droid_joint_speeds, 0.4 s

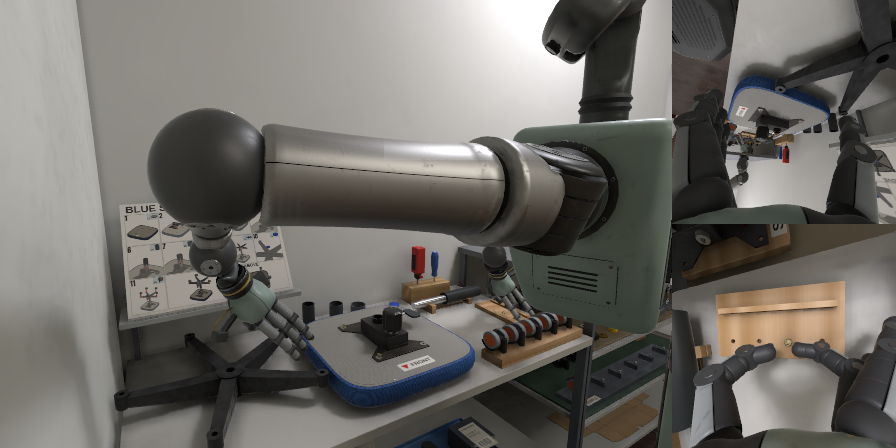R joints 87 75 -123 97 -66 -31 -41, 387 -609 50, -1 -48 -88, -92 36 -18, 16, tips 0 -18 129, 23 103 129, 0 16 131, -23 98 134. L joints 110 67 -122 101 -51 29 -42, 523 290 224, 7 -54 -84, 99 13 0, 126, tips 0 76 145, 23 -74 147, 0 -74 147, -23 -74 147. Torso joints 628. Base. Camera -56 690 568, 69 -70 -17, -71 -70 -2

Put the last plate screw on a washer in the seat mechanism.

[-0.03, 0.24, 0.21, -0.35, 0.21, 0.95, 0.17, 0.87, 0.000, 0.000, 0.000, 0.000, 0.000, 0.000, 0.000, 0.000, 0.000, 0.000, 0.000, 0.000, 0.00, 0.00, 0.00, 0.00, 0.00, 0.00, 0.00, 0.00, 0.000, 0.000, 0.000, 0.000, 0.000, 0.000, 0.000, 0.000, 0.000, 0.000, 0.000, 0.000, 0.000, 0.000, 0.000, 0.000]
